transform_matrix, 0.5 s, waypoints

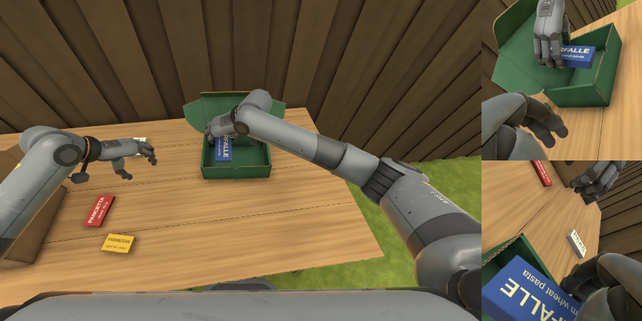R 603 57 130, 39 1 -92, -3 100 -1, 53, tips 17 13 124, 27 82 124, 6 82 124, -16 83 121. L 462 307 152, 3 -4 -100, -72 70 -5, 62, tips 16 -8 123, 27 -86 125, 6 -86 124, -16 -86 121. Base. Head -1 53. Camera 124 -1 641, 60 -1 -80, -1 -100 0
right matrix: -0.921 -0.030 0.387 0.603 -0.030 1.000 0.006 0.057 -0.388 -0.006 -0.922 0.130; gripper: 0.053; thumb: 0.017 0.013 0.124; index: 0.027 0.082 0.124; middle: 0.006 0.082 0.124; ring: -0.016 0.083 0.121
left matrix: -0.698 -0.716 0.031 0.462 -0.717 0.697 -0.037 0.307 0.005 -0.047 -0.999 0.152; gripper: 0.062; thumb: 0.016 -0.008 0.123; index: 0.027 -0.086 0.125; middle: 0.006 -0.086 0.124; ring: -0.016 -0.086 0.121
base: 0.000 0.000 0.000
head: -0.010 0.931

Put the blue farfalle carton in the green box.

right matrix: -0.958 -0.030 0.284 0.603 -0.029 1.000 0.008 0.056 -0.285 -0.001 -0.959 0.078; gripper: 0.039; thumb: 0.017 0.023 0.123; index: 0.028 0.077 0.124; middle: 0.006 0.078 0.124; ring: -0.017 0.082 0.121
left matrix: -0.698 -0.716 0.030 0.462 -0.717 0.697 -0.037 0.307 0.005 -0.048 -0.999 0.152; index: 0.027 -0.086 0.124
